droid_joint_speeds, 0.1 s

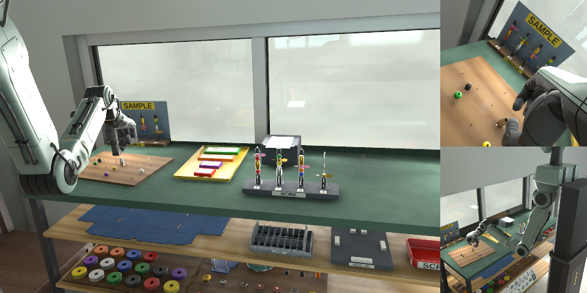R joints -16 11 102 -2 -73 4, 636 172 52, 5 2 -100, 98 21 6, 6, tips 22 38 129, 24 74 131, 8 52 89, -13 49 79. Torso joints 672. Base. Camera -364 -591 466, 88 35 -32, 35 -94 -6

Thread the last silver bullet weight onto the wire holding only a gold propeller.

[0.00, -0.06, -0.22, -0.01, 0.28, 0.01, 0.95, 0.000, 0.000, 0.000, 0.000, 0.000, 0.000, 0.000, 0.000, 0.000, 0.000, 0.000, 0.000, 0.000, 0.000, 0.000, 0.00]
